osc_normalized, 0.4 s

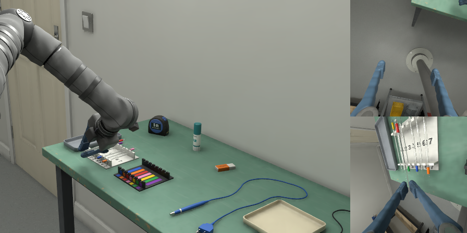R 568 -196 54, 37 62 -69, -36 -59 -72, 4. L 412 94 236, 0 0 -100, -46 -89 0, 124. Camera -591 -813 645, 90 26 -34, 29 -96 3

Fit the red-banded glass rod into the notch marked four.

[0.009, 0.001, -0.048, 0.000, 0.000, 0.000, 0.94, 0.000, 0.000, 0.000, 0.000, 0.000, 0.000, -1.00]
